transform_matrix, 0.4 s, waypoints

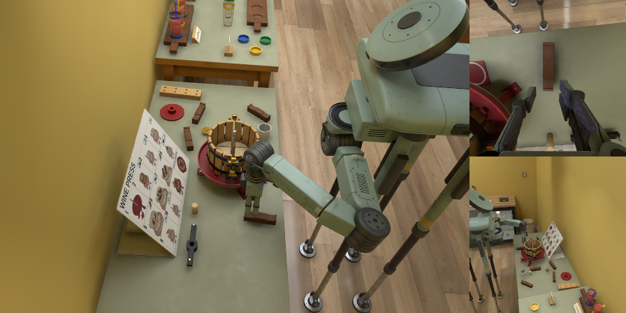R 504 154 96, -2 0 -100, 10 100 0, 42. Base. Camera 611 920 1180, -3 -67 -74, -100 -3 6
matrix: -0.995 0.096 -0.024 0.504 0.096 0.995 -0.001 0.154 0.024 -0.003 -1.000 0.096; gripper: 0.042
base: 0.000 0.000 0.000

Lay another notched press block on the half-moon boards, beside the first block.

matrix: -0.994 0.106 -0.029 0.503 0.105 0.994 0.007 0.156 0.029 0.004 -1.000 0.031
